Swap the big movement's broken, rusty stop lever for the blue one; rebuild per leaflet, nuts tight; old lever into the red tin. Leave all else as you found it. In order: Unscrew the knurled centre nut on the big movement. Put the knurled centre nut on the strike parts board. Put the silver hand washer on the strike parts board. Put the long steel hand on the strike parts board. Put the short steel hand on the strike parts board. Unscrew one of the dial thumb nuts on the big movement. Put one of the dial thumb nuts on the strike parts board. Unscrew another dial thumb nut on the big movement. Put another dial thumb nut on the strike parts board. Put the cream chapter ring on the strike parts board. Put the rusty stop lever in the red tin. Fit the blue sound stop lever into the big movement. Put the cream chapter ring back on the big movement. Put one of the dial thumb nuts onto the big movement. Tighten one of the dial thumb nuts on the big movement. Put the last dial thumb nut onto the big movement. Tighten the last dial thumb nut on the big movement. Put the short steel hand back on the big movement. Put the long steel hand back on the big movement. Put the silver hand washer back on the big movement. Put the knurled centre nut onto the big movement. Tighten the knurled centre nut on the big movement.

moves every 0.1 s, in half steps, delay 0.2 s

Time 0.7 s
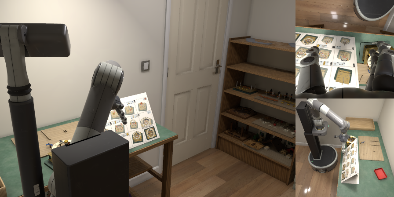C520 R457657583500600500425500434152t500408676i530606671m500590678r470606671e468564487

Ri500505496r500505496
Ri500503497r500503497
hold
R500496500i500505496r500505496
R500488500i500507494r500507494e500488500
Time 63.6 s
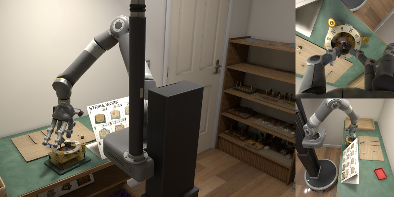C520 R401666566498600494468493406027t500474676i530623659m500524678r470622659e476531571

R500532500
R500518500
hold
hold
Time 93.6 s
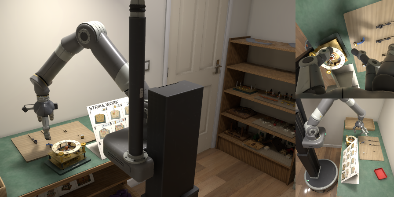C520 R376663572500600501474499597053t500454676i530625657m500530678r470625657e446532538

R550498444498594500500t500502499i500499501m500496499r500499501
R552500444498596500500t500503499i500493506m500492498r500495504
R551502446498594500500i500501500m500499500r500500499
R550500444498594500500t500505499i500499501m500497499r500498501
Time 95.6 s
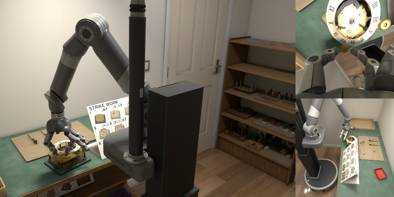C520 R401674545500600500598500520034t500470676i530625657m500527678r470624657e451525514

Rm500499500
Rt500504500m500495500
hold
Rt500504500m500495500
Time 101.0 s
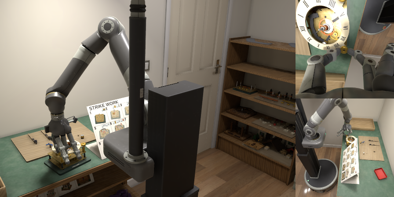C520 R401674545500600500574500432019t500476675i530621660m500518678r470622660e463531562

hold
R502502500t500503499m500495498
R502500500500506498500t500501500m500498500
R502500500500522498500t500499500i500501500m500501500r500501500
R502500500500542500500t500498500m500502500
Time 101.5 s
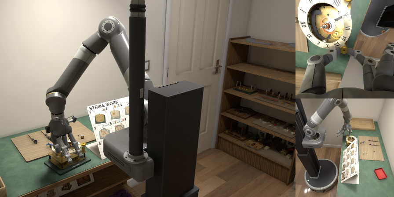C520 R401674545500600500576500436019t500476675i530621660m500518678r470622660e464531563

R502500500500570500500t500496500m500503500
R500500500500592500500t500495500i500500501m500504500
R498498500500602500500t500494500i500502499m500507500r500501499
R498498500500604500500t500498500i500502498m500506500r500502498
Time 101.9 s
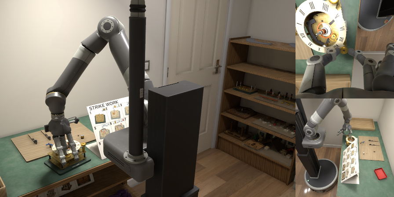C520 R401674545500600500543500410024t500473676i530621660m500521678r470622660e462529558

R500500500500604500500i500502498
R500500500500602500500i500502498m500502500r500502498
R498500501500602500500
R498498501500602500500
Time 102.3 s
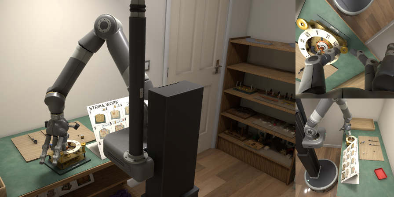C520 R401674545500600500474500403034t500470676i530623658m500527678r470623658e461527553

R500500500500602500500
R500500500500602500500
R500500502500602500500
R500498502500602500500
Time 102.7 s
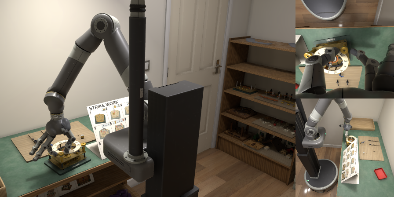C520 R400674545500600500413500451034t500470676i530624657m500527678r470624657e459525546

R501498502500602500500
R502500500500602500500
R502500500500602500500
R500500502502602500500
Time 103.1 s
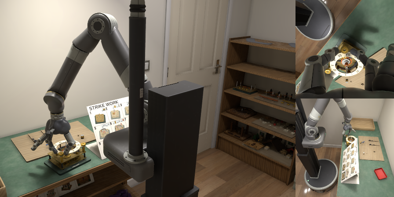C520 R400674545500600500404501528034t500470676i530624657m500527678r470624657e457524539

R500500500502602500500
R502500500500602500500
R502500500500602500500
R502500500500602500500
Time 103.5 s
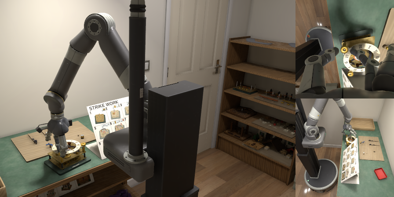C520 R400674545500600500453500588034t500470676i530624657m500527678r470624657e455524532

R502500499500602500500
R502500499500602500500
R502500500500602500500
R500500500500602500500e492502472
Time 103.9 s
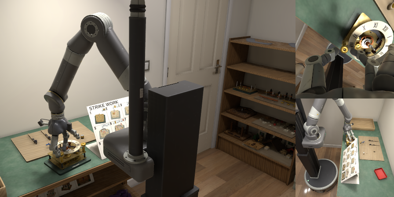C520 R401674545500600499531500595034t500470676i530624657m500527678r470624657e453524525

R500502498502602499500
R500504498502594499500
R500504498500558500500
hold
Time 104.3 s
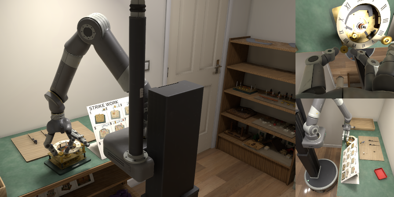C520 R401674545501600500590500544034t500470676i530624657m500527678r470624657e451525518

hold
hold
Rt500504500m500496500
R500498500500500500500t500505500m500495500
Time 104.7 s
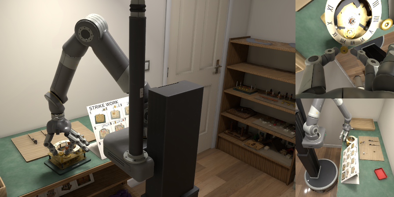C520 R401675545500600499598500519034t500470676i530624657m500527678r470624657e450525515

Rm500495500
Rt500505500m500495500
Rt500505500m500495500
Rt500499500m500495500
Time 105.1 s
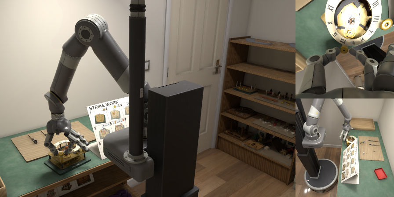C520 R401674545500600499598500519026t500474676i530624657m500523678r470624657e450525515

Rt500499500m500495500
Rt500503499i500499501m500496498r500499501
Rt500508498i500494505m500493497r500494505
Rt500509497i500493506m500491496r500493506
Rt500507498i500492506m500493497r500492506
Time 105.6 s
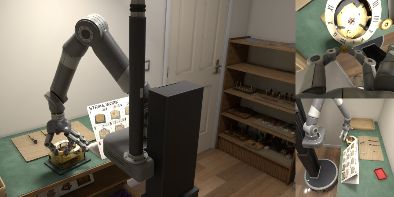C520 R401674545500600499598500520021t500475676i530624657m500518679r470624657e450525515

Rt500505499i500492506m500494498r500492506
Ri500492506r500492506
Ri500492505r500492505
Ri500494504r500493505
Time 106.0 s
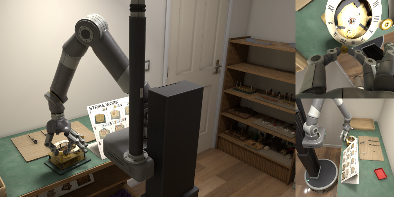C520 R401674545500600499598500520018t500477676i530615664m500518678r470615664e450525515

Ri500505497r500505497
Ri500505497r500505497
Ri500505497r500505497
Ri500504497r500505497
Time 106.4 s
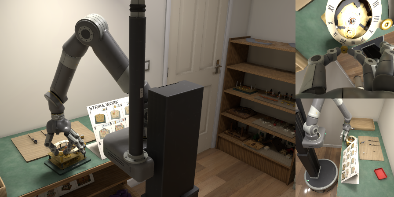C520 R401674545500600499598500520018t500477676i530610669m500518678r470609669e450525515

Rr500504497
hold
hold
hold
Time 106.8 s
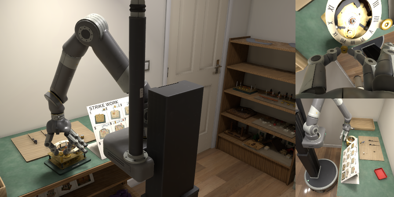C520 R401674545500600499598500520018t500477676i530615665m500518678r470615665e450525515

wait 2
R501502502502454500500
R501502502502408500500
R500502502500394500500
R500504502500392500500
R500504502500392500500
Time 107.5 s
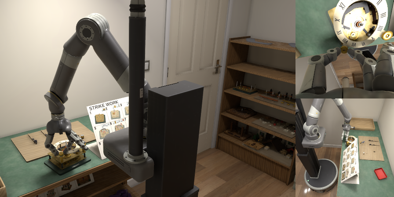C520 R401674545500600500586500552018t500476676i530615665m500518678r470615665e451524518

R500504500500394498500
R500504500500394498500
R500504500498394500500
R500504500498392500500r500502499
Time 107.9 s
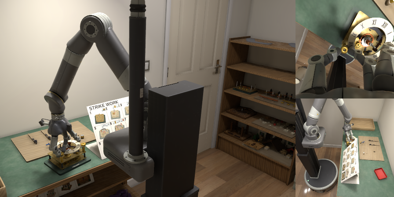C520 R401674545500600501520499598019t500477676i530615665m500519678r470615665e453524526

R500504500500394500500
R499504498500394500500
R500504498500394498500r500502498
R500504498500392498500r500503497
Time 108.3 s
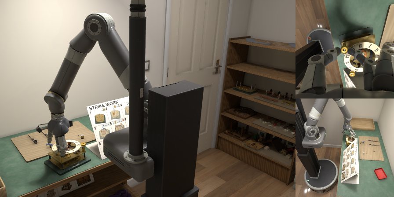C520 R400674545500600500441500581019t500477676i530615665m500519678r470616665e455524533

R500504498498392500500t500504499m500492498r500504497
R500504498498394500500
R500504498500394500500
R503504497500394500500
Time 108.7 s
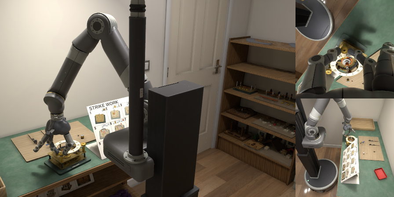C520 R400674545500600500401500511019t500477676i530615665m500519678r470619662e457524540

R503504497500394498500
R502504499500394498500
R503504497499394498500
R504504499498392500500
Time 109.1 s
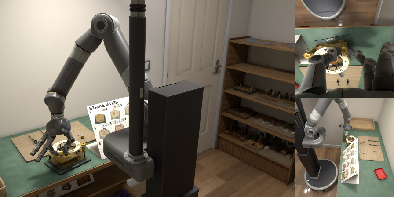C520 R400674545500600501424500434019t500477676i530615665m500519678r470621661e459526547

R504504499500394500500
R504504499500394500500
R504504499500394498500
R504504501500394498500
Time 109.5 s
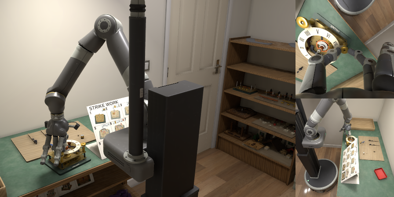C520 R400674545500600500497500400019t500477676i530615665m500519678r470621661e461528555

R504504501500400498500e509520541
R504504501498438500500
hold
hold
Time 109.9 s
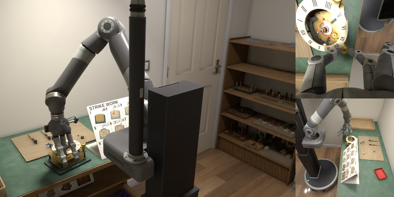C520 R401674545500600501570501429018t500477676i530615665m500519678r470621661e464531563

hold
R502502500t500504499i500501499m500495498r500501499
R502500500500504498500t500501500i500501500m500498500
R502500499500520498500t500499500i500501500m500501500r500500501
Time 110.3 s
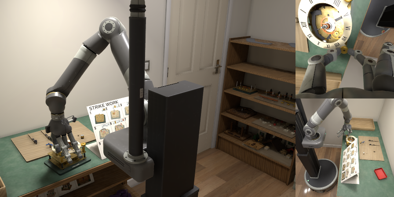C520 R401674545500600500576500435019t500477676i530615665m500518678r470621661e464532565

R502500499500542500500t500498500m500502500
R502500500500570500500t500497500m500504500r500501499
R500500500500592500500t500496500m500505500
R498500500500602500500t500494500i500505496m500507500r500503498
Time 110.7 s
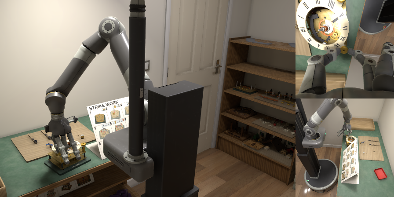C520 R401674545500600500565500424021t500475676i530615665m500519678r470620661e464531563

R498500500500604500500t500497500i500507495r500503497
R500500500500602500500r500503498
R498498501500602500500i500505495r500503497
R498498500500602500500i500505496r500503497
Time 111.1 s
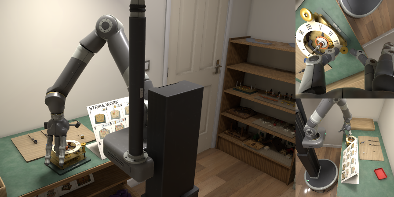C520 R401674545500600500495500400033t500470676i530618663m500526678r470622659e462528556

R500500500500602500500i500505496
R500500502500602500500
R500500502500604500500
R500500502500604500500
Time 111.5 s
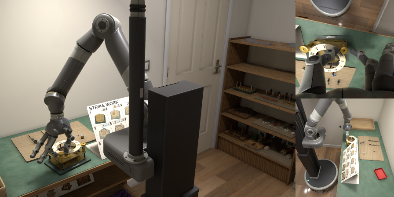C520 R400674545500600500425500434034t500470676i530621660m500527678r470624657e460526549

R500498500500602500500
R500498500502602500500
R500500502502602500500
R502500500500602500500
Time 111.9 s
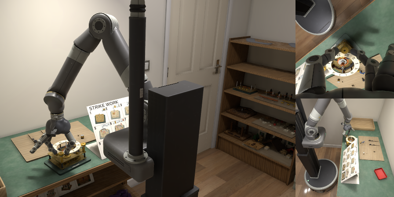C520 R400674545500600500400500509034t500470676i530625657m500527678r470624657e458525542

R502500500500602502500
R502500500500602502500
R502500500500602500500
R502500500500602500500
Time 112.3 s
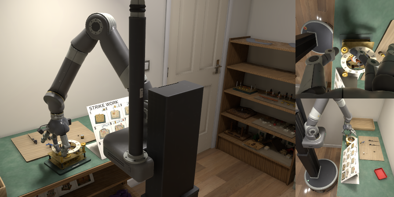C520 R400674545500600500437500578034t500470676i530625657m500527678r470624657e456524535

R500500500500602500500
R502500500500602500500
R502500500500602500500
R502500499500602500500
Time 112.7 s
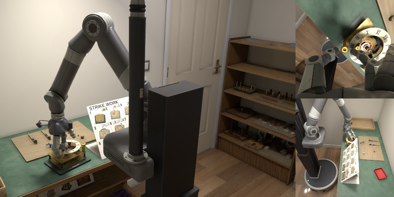C520 R401674545500600500512500599034t500470676i530625657m500527678r470624657e454524528

R500500498500602500500
R500502498502602500500
R500504500502594500500
R500502500500556500500
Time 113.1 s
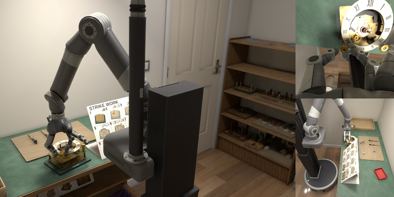C520 R401674545500600499579500561034t500470676i530625657m500527678r470624657e452524521

R500500500500518500500
hold
hold
Rt500506500m500495500
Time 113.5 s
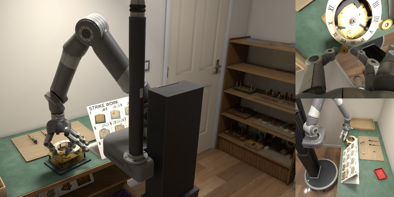C520 R401674545500600500598500519034t500470676i530625657m500527678r470624657e451525516

hold
Rt500506500m500495500
Rt500506500m500495500
Rt500501499m500495500
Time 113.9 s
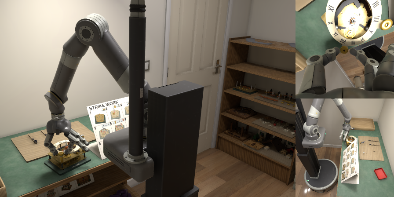C520 R401674545500600500598500520027t500473676i530625657m500524678r470624657e451525516

Rm500495500
Rt500504499m500497499
Rt500508498i500497502m500494497r500497503
Rt500511497i500493506m500490496r500493506
Ri500493506r500493506
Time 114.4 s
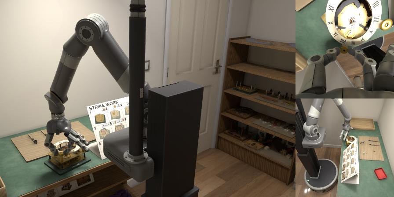C520 R401674545500600500598500520021t500475676i530625657m500520679r470624657e451525516

Rt500508497i500492506r500492506
Ri500492506r500492506
Ri500492506r500492506
Ri500492505r500492505
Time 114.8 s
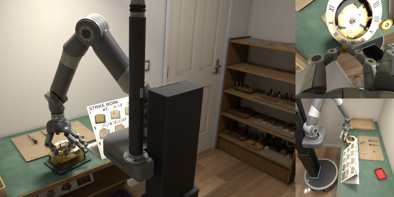C520 R401674545500600500598500520019t500477676i530617663m500519678r470617663e451525516

Ri500492505r500492505
Ri500504497r500503498
Ri500505497r500505497
hold
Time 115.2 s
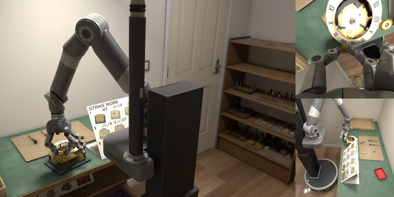C520 R401674545500600500598500520019t500477676i530607670m500519678r470607670e451525516

Ri500505497r500505497
Ri500505497r500505497
Ri500504497r500504497
hold
hold
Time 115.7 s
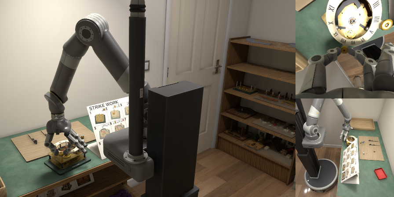C520 R401674545500600500598500520019t500477676i530616664m500519678r470616665e451525516

hold
hold
R502502500500454498500
R501504502500408498500
R501504502500394500500
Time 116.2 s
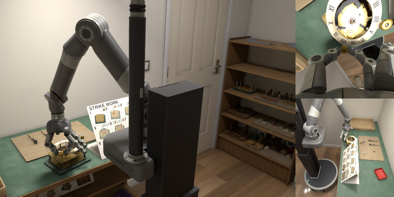C520 R401674545500600500597500525019t500477676i530614666m500519678r470613666e451525516

R501502502500392500500
R501502502500392498500
R501504502500392498500
R500504502498392500500
